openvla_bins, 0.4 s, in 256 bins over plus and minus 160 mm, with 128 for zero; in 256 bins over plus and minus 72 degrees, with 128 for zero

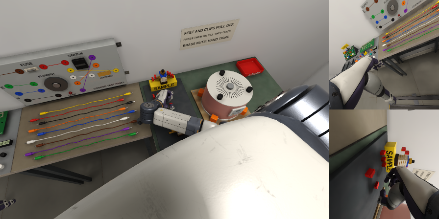R 40 -38 836, 74 14 66, -27 -84 48, 12, tips 17 28 106, 18 66 107, 6 44 75, -10 40 66, -21 39 59. L -465 342 486, 0 50 87, 56 72 -41, 96, tips 15 12 123, 21 -106 124, 4 -106 125, -13 -107 122, -28 -104 102. Base. Head -34 60. Camera 1524, 0 -50 -87

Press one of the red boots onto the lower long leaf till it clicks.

129 135 138 128 128 128 32 128 128 128 128 128 128 128 128 128 128 128 128 128 128 128 128 128 128 128 128 128 255 128 128 128 128 128 128 128 128 128 128 128 128 128 128 128 128 128 128 128 128
